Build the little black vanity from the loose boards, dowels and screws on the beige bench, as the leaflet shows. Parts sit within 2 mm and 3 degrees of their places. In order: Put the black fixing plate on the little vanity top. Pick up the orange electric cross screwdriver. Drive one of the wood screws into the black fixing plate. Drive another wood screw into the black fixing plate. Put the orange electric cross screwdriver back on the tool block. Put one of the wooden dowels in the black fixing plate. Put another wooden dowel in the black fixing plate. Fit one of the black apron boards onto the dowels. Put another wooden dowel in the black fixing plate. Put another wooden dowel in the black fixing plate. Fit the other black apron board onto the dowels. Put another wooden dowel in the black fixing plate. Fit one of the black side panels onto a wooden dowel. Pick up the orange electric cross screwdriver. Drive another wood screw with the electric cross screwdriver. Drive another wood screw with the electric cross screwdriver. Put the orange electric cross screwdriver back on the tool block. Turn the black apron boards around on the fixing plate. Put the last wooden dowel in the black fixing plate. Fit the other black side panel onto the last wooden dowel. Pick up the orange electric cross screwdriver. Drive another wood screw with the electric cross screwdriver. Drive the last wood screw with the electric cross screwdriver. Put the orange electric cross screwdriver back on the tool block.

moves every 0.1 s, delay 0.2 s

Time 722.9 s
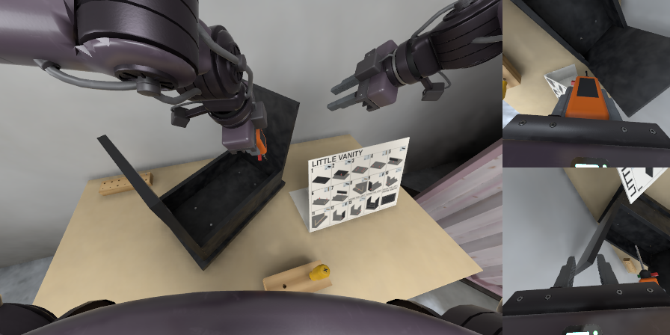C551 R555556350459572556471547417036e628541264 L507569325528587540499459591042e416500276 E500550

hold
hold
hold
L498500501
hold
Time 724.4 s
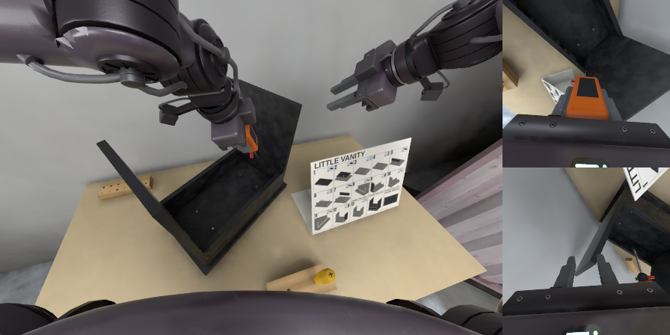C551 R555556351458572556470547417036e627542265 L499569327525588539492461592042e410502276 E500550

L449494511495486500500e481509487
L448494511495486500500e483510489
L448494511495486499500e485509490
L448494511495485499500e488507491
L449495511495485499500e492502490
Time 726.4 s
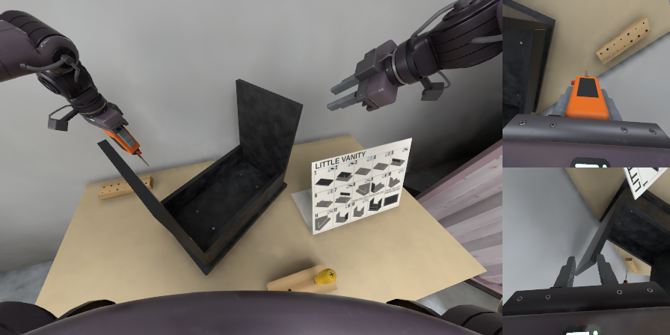C551 R555556351459572556470547417036e627542265 L399598357500599512409495541042e391523275 E500550

L465527512495487500500
L468524511496488500500
L476517508497491500500
L485510504498494500500
L494502501
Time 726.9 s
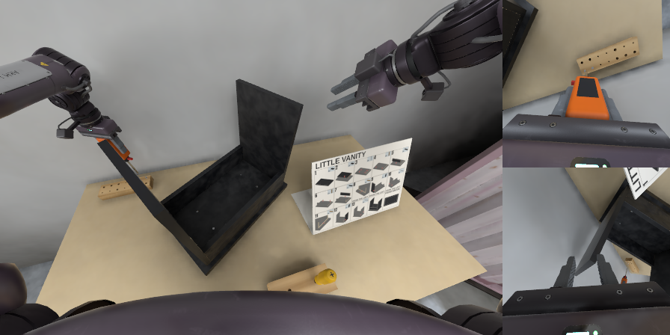C551 R555556351459572556471547417036e628541264 L379615365500600502401500515042e401534291 E500550

L499498499
hold
hold
hold
hold
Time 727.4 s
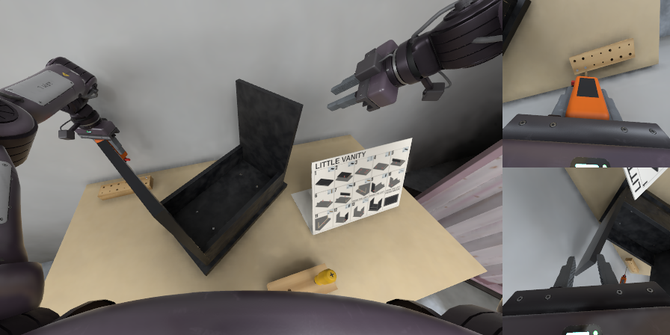C551 R555556350459572556471547417036e628542264 L374618367500600500401500510042e408540298 E500550

L502498496
L504498495
hold
hold
hold
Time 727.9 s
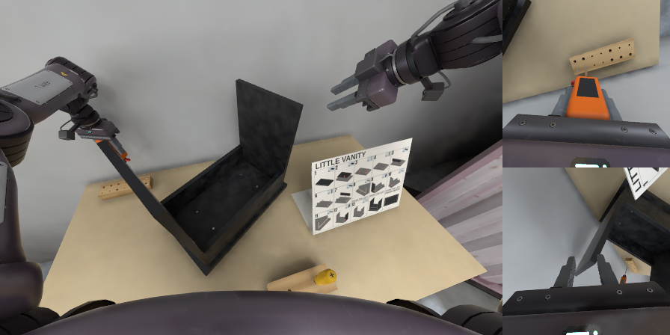C551 R555556351459572556471547417036e628541264 L375618366500600500401500510042e407539297 E500550

hold
L502501497
L502505497
L501509496
L501511496501499500500
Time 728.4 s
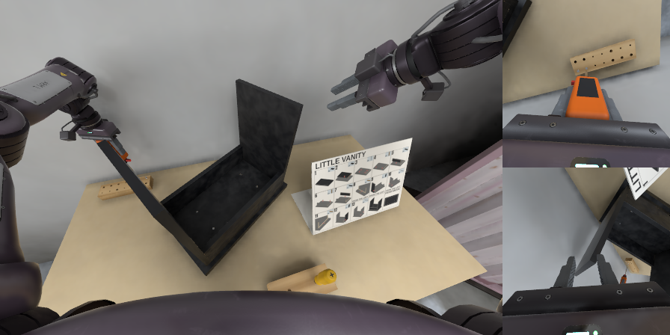C551 R555556351459572556470547417036e627542264 L375619366500600500401500510042e406539296 E500550

L501510497
L501507497
L502505498
L501504498
L501504498
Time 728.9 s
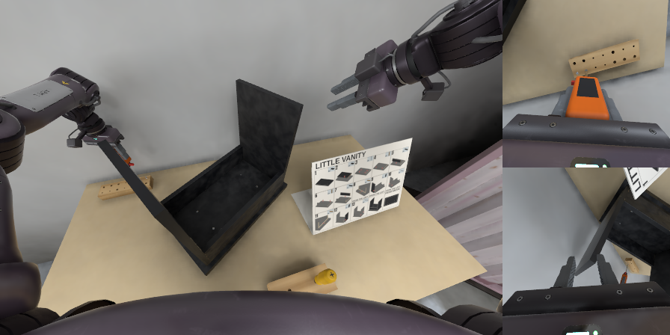C551 R555556351459572556471547417036e628542264 L375625366500600501400500509042e404542295 E500550

hold
L500503498
L500499498
L500494498
L501488497
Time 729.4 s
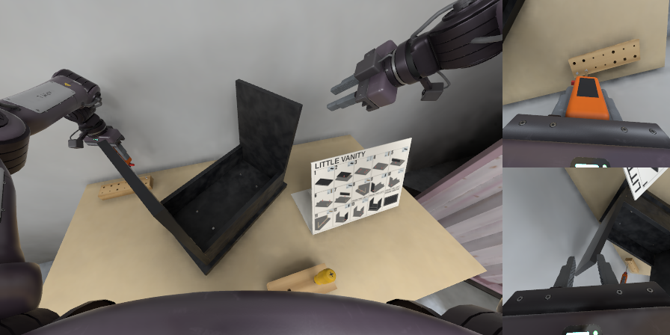C551 R555556351459572556470547417036e627542265 L375625366500600501400500509042e404542296 E500550

L502483497
L501481497
L501481498
L502482498
L502486498
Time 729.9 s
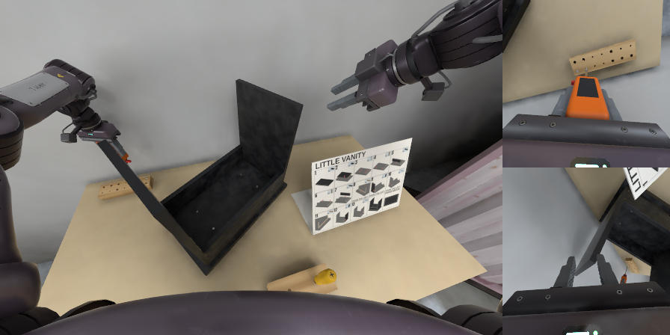C551 R555556351459572556471547417036e628542264 L375619366500600501400500509042e405540296 E500550

L501490497
hold
hold
hold
L503493494502500501500
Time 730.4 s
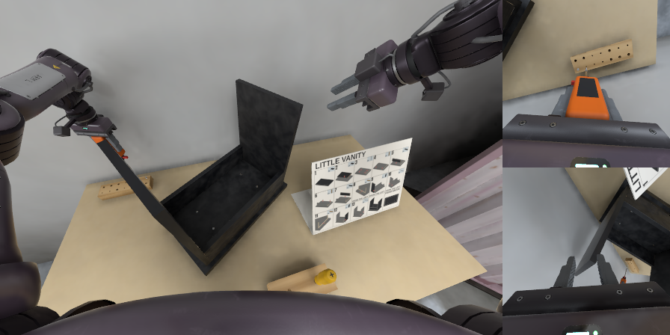C551 R555556351459572556471547417036e628541264 L375614366500600501400500509042e406538296 E500550

L504487491504500503500
L506482486507500504500
L509479483510500505500
L511482482513500507500e462502452
L513491480515501508500e464516451
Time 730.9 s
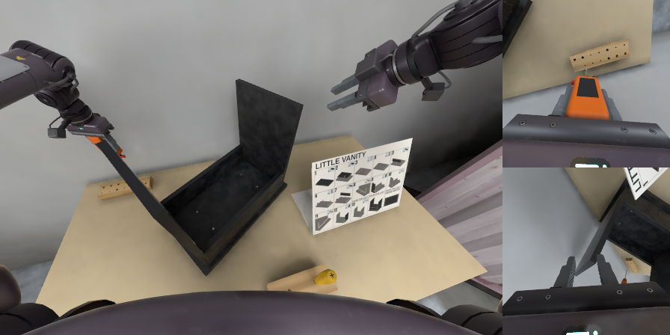C551 R555556350459572556471547417036e628542264 L376609362495599509401494509042e396532285 E500550

L513498479516501509500
L513507480516500509500
L512515482514500508500
L509516487510500505500
L506512492505501503500
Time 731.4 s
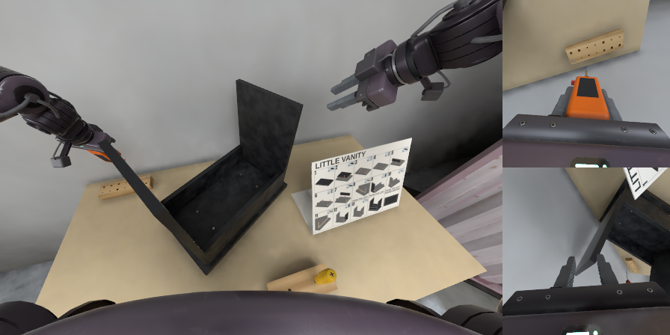C551 R555556351459572556471547417036e628542265 L382608352479590537403476504042e377540258 E500550

L503506496502501501500
hold
hold
L502497498
B499500501
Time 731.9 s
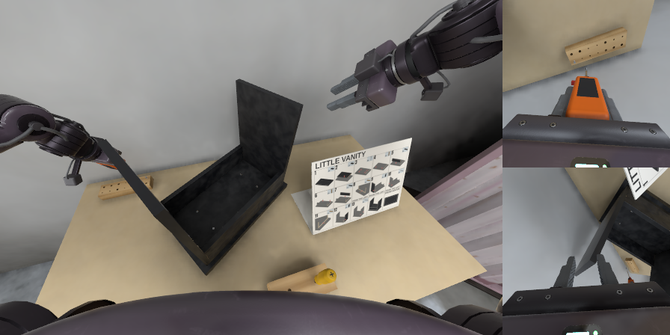C551 R555556351459572556471547417036e627542265 L384613350476587544404472503042e374547250 E500550

B495497509
B487492522
L501497497501500501500 B479487537
B471482550
B466478560
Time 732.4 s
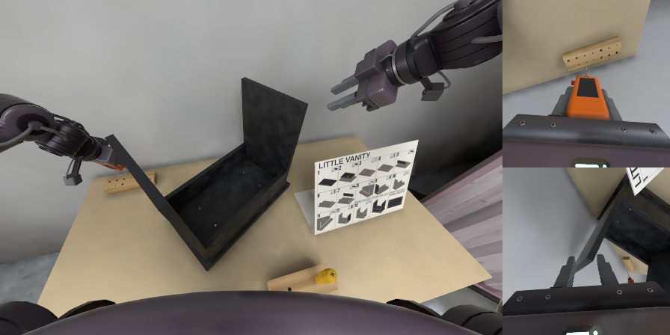C551 R555556350459572555471547417036e628541262 L384613349476587544404472503042e374547251 E500550

B462475566
B460474570
B460474571
B463475568
B466477561
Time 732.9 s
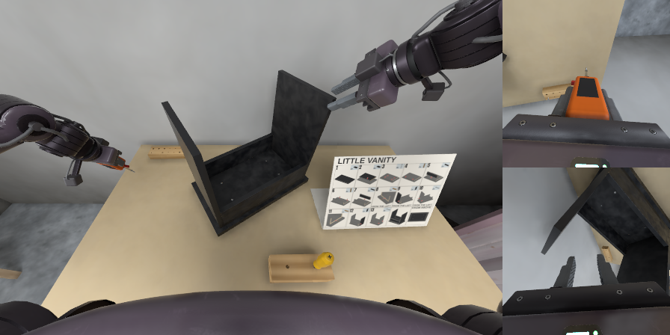C551 R555556351459572556471547417036e628542264 L384613350476586544404472503042e374547256 E500550

B470481553
B477485541
B485490528
B493495513
hold
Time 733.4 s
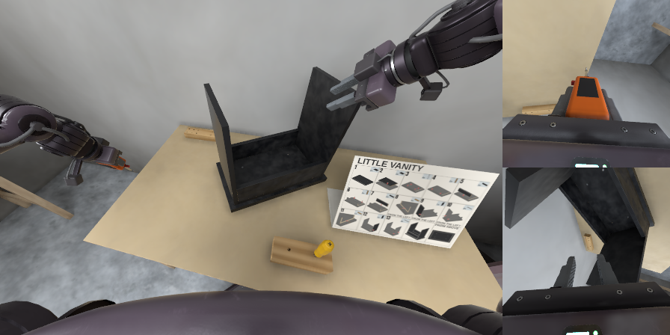C551 R555556352459572556471547417036e627542266 L384613350476586545404472503042e374547254 E500550

hold
hold
hold
hold
hold
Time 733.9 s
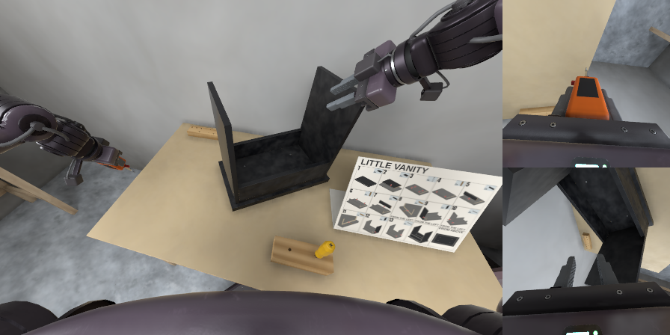C551 R555556351459572555471547417036e628541264 L384613349476586544404471503042e374547250 E500550

hold
hold
hold
R498506498499498500500 L503500496499498496500
R494514497497497499500 L506501494497496492500
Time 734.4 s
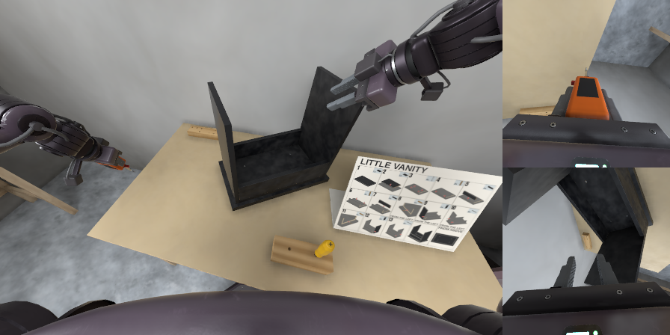C551 R555556351459572556471547417036e627542265 L384613350476586544404471503042e374547250 E500550

R488526497495494498500 L509504491494493486500
R484536498494492498500 L512506489491491481500
R481543498492491497500 L515508488490490477500
R480545497491490497500 L516508487490489476500
R480546496491489497500 L516507487490488475500
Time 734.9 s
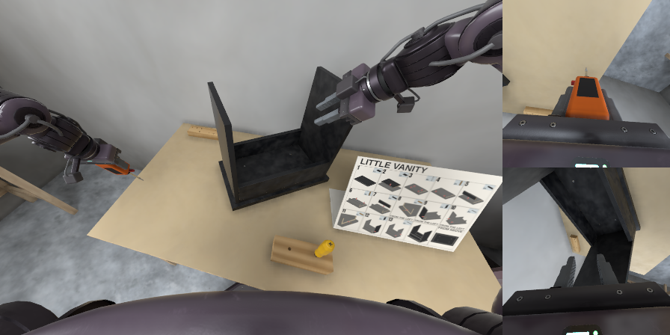C551 R549570351456578545481541411036e626543268 L389616346494595532400496493042e374546252 E500550

R480545496492489497500e487505521 L516506487489488475500
R480545496492490497500 L517505487489488475500
R481545496492490497500 L517505487490488475500
R481546497492489498500 L516505487490488475500
R481545497491489498500 L516504488489489475500
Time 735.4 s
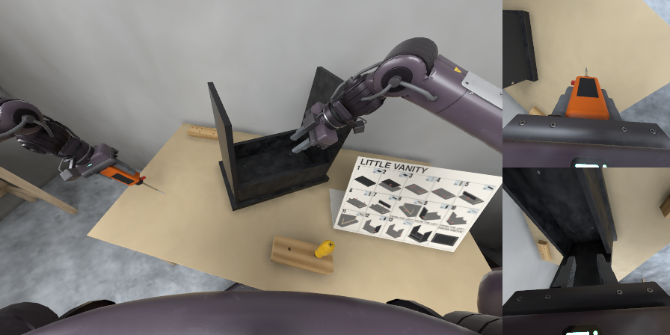C551 R537596349454586521502525403036e620547279 L397621339535592515414538467042e375547254 E500550

R481545496491490497500 L516503489489489475500
R481545496492490497500 L516503489489488475500
R482542497493490497500e469509525 L515503488489488475500
R485537497493491497500e468506523 L515502488490488475500
R489527497495494498500 L515502490490488475500
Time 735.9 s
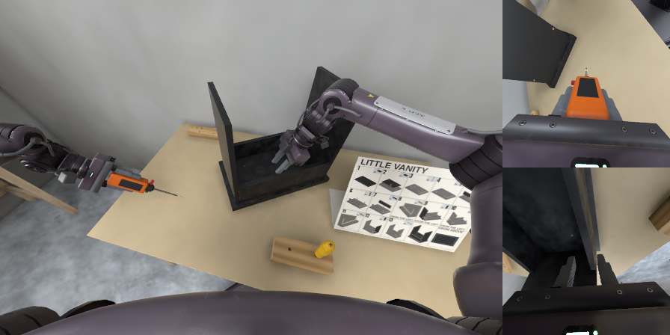C551 R526621348456590497523508403036e607554293 L406624333572569510449562440042e375551254 E500550

R493516498497496499500 L514501491490489476500
R498507498 L510500493494493484500
R501502498 L506499495497496492500
L505498497498498495500
L503499497499498496500
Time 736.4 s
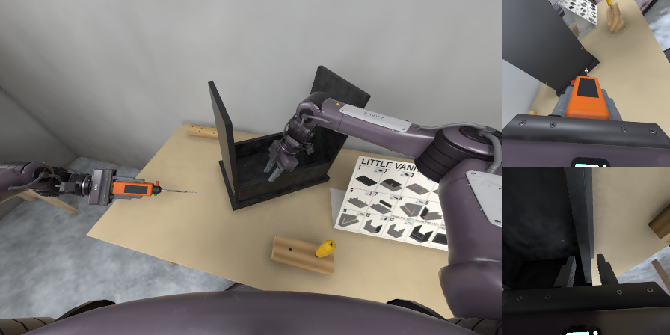C551 R521632348460591487532500405036e597556300 L412625329591539516486563423042e374556249 E500550

L502500498499498496500
L503499498498498496500
L504499497498498496500
R501499499 L504499497499498496500
L503498497499498496500
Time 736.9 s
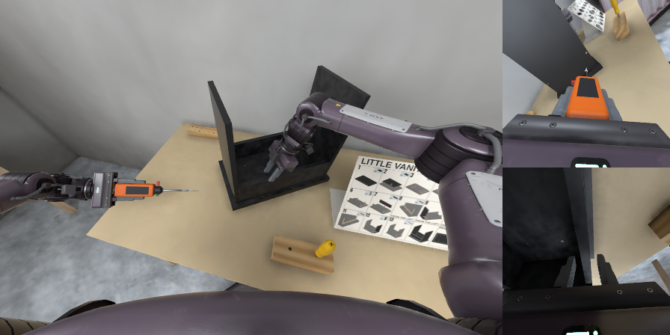C551 R521632348460591487532500405036e597556300 L413625329593532518494560420042e373557247 E500550

L503499497498498496500
L504500498498498496500
L504500498499498495500
L507501497499498495500
L509502496498498495500
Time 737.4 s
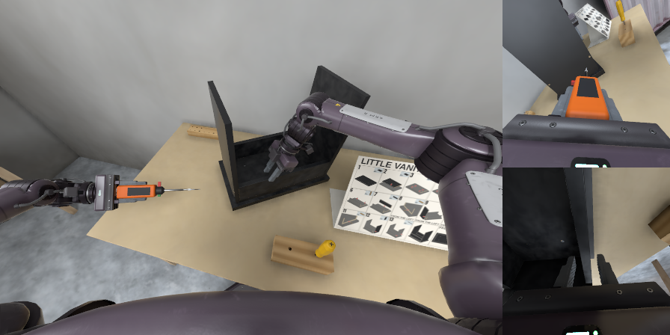C551 R521632348460591487532500405036e597556300 L415626328595525520502558418042e373560245 E500550

L510502495498498495500
L509502495498497495500
L510502495498497495500
L509502495498498495500
L517507494498497494500
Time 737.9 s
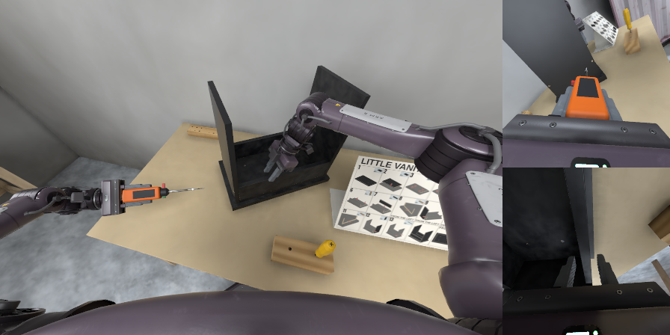C551 R521632348460591487532500405036e597556300 L419629327596517524511554416042e374568242 E500550

L530516492497496492500e511536491
L537522490497496491500e518546490
L538521490497496491500e520546491
L532518491497497493500e520538492
L522512494498498496500e516527496
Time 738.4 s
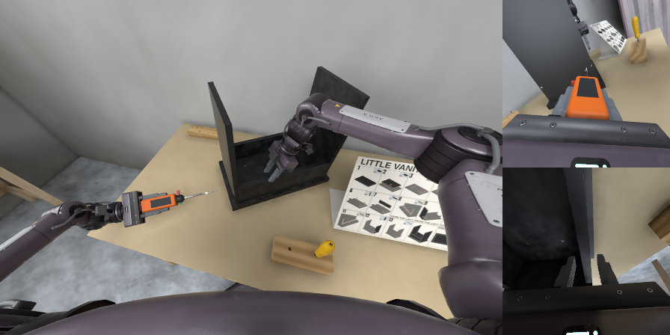C551 R521632348460591487532500405036e597556300 L432638323595505529523547415042e379584237 E500550

L513506496499499498500e510516500
hold
L501499499
hold
hold
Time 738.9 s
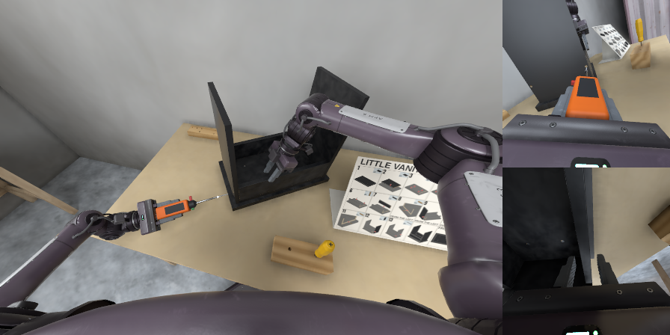C551 R521633348460591487532500405036e596556301 L440643321595501532528542414042e386597233 E500550

hold
hold
R503499499 L501497500
hold
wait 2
R501503498 L503498499
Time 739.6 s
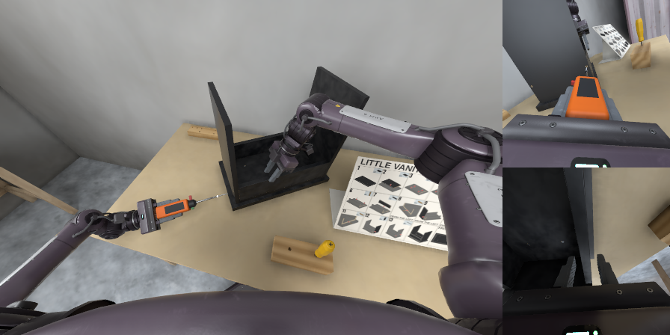C551 R521633348460591487532500405036e596556300 L440643322595501532528542414042e386597234 E500550

R500508498 L506498500
R500514499 L509499501500500499500e507510502
R500518499 L511499502e509512503
R501519499 L510498502
R500516499500500500500 L507498500
R500510498
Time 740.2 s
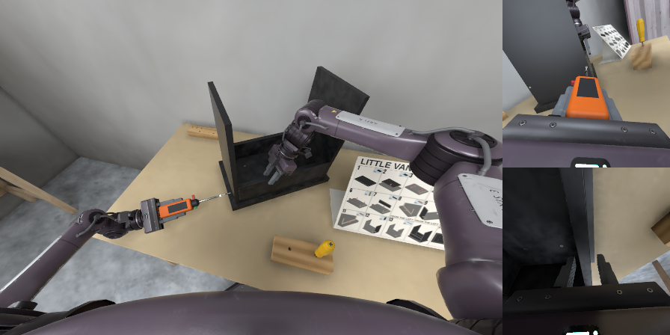C551 R521638348460591487532500405036e596559301 L443643323595500532529542414042e388600234 E500550

R501506498
L501498499
hold
R501499499500500500464
hold
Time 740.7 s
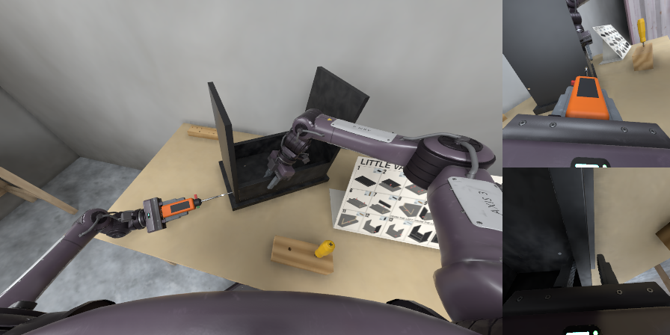C551 R521644348460591487532500405036e595562301 L445643323595500532529542414042e389601234 E500550

hold
hold
hold
hold
hold
hold
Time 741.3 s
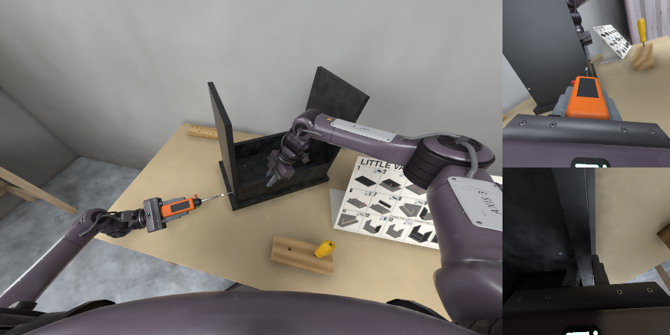C551 R521644348460591487532500405018e594562301 L445643323595500532529542414042e389601234 E500550

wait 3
R501500497
R500502497
R499505496
R498508496
R497510496
R497511495
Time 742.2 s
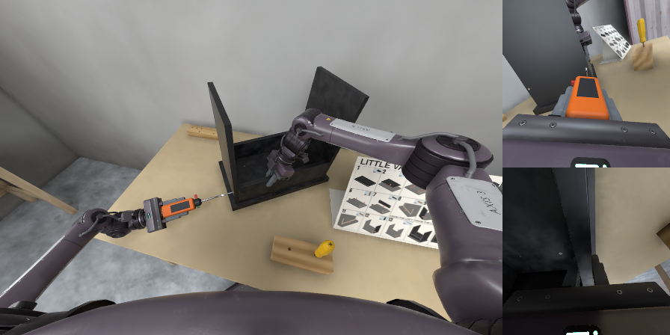C551 R520644348460591487532500405018e594562302 L445643323595500532529542414042e388601234 E500550

hold
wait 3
L499499500
hold
hold
hold
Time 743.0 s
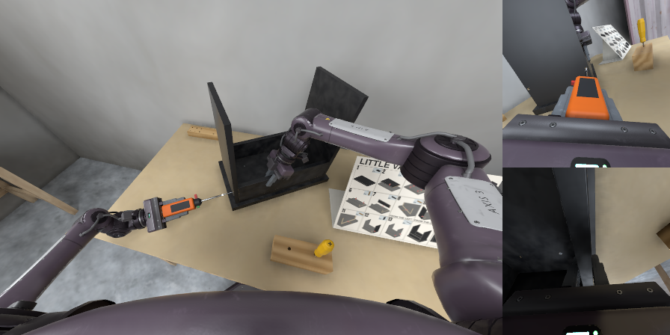C551 R520644349460591487532500405018e593562302 L444643324595500532529542414042e388601235 E500550

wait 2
L501499500
L503499501
L505499502
L505499502
L505499501
L505499501
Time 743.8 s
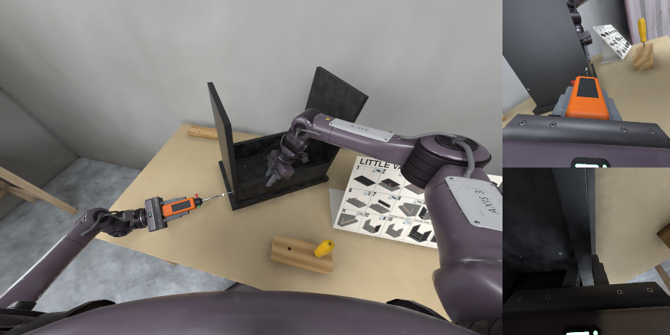C551 R520644349460591487532500405018e593562302 L446643324595500532529542414042e389602235 E500550

L505499501
L505498501
L505498502
L504499501
hold
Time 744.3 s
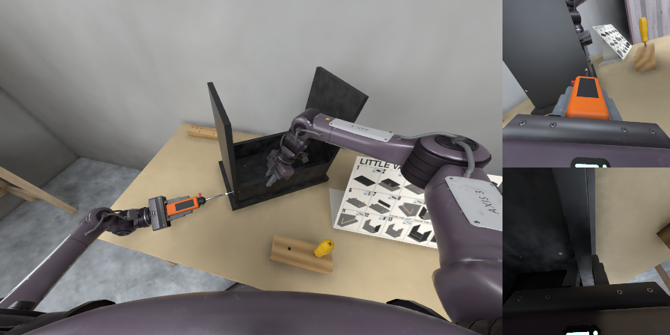C551 R520644349460591487532500405018e593562302 L448643325595500532529542414042e390603235 E500550

hold
L500499500
hold
L502499500
L504499501
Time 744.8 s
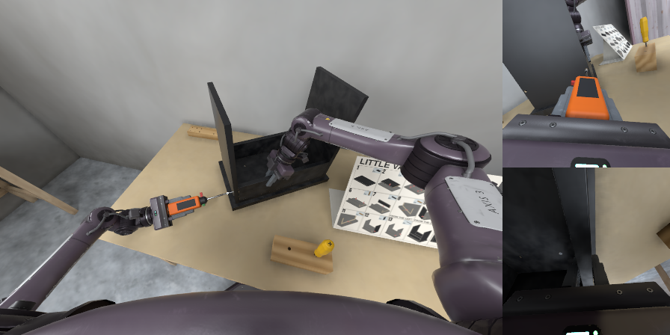C551 R520644349460591487532500405018e593562302 L449643325595500532529542414042e390603235 E500550

L506499501
L508499502
L510499503
L512498503
L513498503
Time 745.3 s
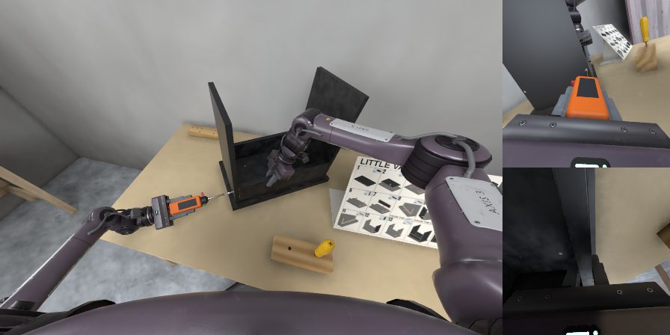C551 R521644349460591487531500405018e594562302 L451643326595500532529542414042e391604236 E500550

L514498503
L515498504
hold
hold
L515498504
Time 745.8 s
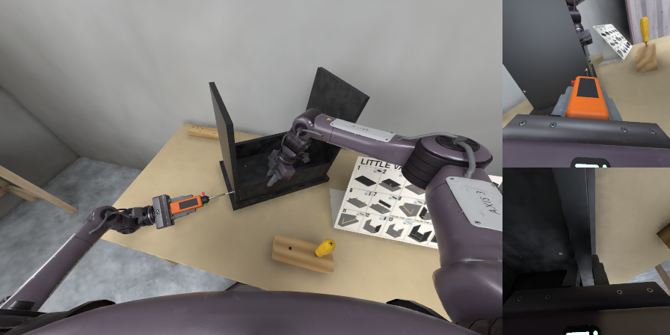C551 R521644349460591487531500405018e595562302 L452643326595500531528542414042e392604237 E500550

hold
L515498504
R496511495
L515498504
hold
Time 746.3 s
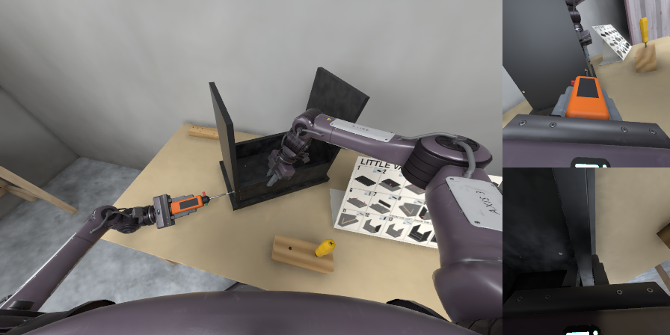C551 R521644349460591487532500405018e595562303 L452643326595500531528541413042e392604237 E500550

L515498504
hold
L515498504
hold
L515498505
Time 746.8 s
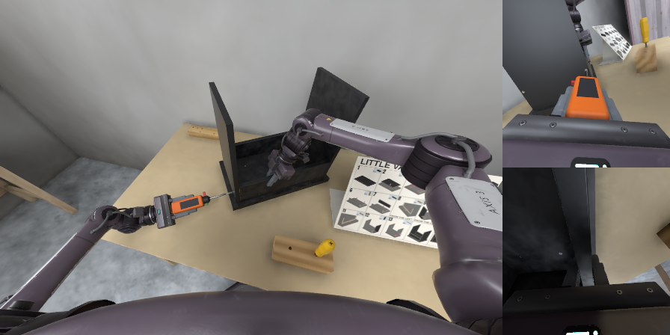C551 R521644349460591487532500405018e595562303 L453643327595500531528541413042e393605237 E500550

L515498505502499500500
hold
hold
L515498504
hold
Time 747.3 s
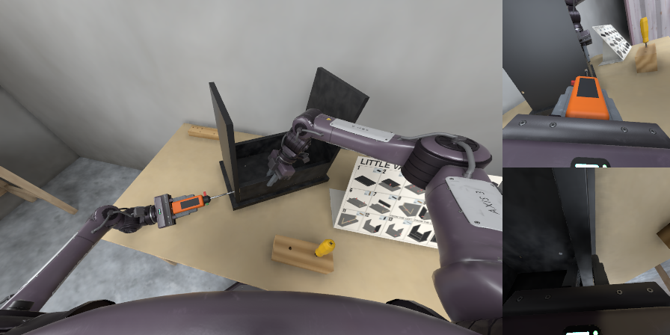C551 R521644349460591487532500405018e595562303 L453643327595500531528542413042e393605237 E500550

hold
L515498504
hold
hold
L515498505
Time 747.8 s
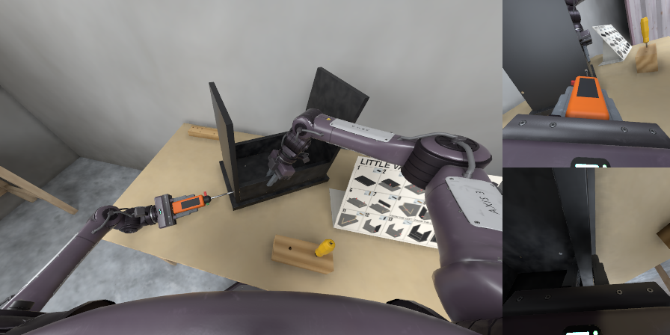C551 R521644349460591487532500405018e595562303 L453644327595500531528541413042e393605237 E500550

hold
hold
hold
L515498504
hold
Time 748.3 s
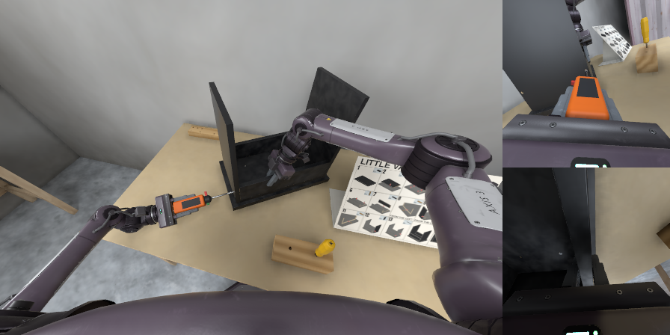C551 R521644349460591487532500405018e595562303 L454644327595500531528541413042e393605237 E500550

hold
hold
L515498505
hold
hold
